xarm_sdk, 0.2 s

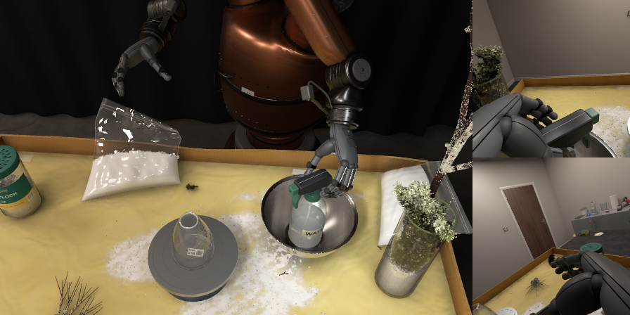R 548 125 269, 31 89 -33, 95 -32 3, 81, tips 13 -10 103, 18 88 104, 4 89 105, -11 89 102. L 419 509 192, 63 -12 -77, -21 -98 -2, 42, tips 13 -12 104, 18 -67 106, 4 -67 106, -11 -67 102. Camera 876 816 834, -44 -52 -73, -76 65 0
right.set_servo_cartesian([548.1, 124.8, 269.0, 174.0, -70.7, 77.2])
right.set_gripper_position(850)
right.move_thumb(13.1, -10.3, 103.1)
right.move_index(17.8, 88.2, 104.1)
right.move_middle(3.6, 88.6, 105.5)
right.move_ring(-10.7, 88.7, 101.9)
left.set_servo_cartesian([419.2, 509.3, 192.1, -178.3, -39.7, -13.1])
left.set_gripper_position(444)
left.move_thumb(12.6, -12.1, 104.4)
left.move_index(17.8, -66.9, 105.7)
left.move_middle(3.7, -66.6, 105.6)
left.move_ring(-10.6, -66.7, 102.3)

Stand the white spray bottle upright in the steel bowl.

right.move_thumb(13.0, -10.8, 103.7)
right.move_index(17.6, 88.9, 103.9)
right.move_middle(3.5, 89.4, 105.1)
right.move_ring(-10.6, 89.6, 102.5)
left.set_servo_cartesian([410.6, 510.1, 200.5, -178.3, -39.7, -13.1])
left.set_gripper_position(799)
left.move_thumb(12.6, 6.1, 104.5)
left.move_index(17.7, -82.5, 105.4)
left.move_middle(3.7, -85.1, 105.6)
left.move_ring(-10.6, -83.3, 101.9)
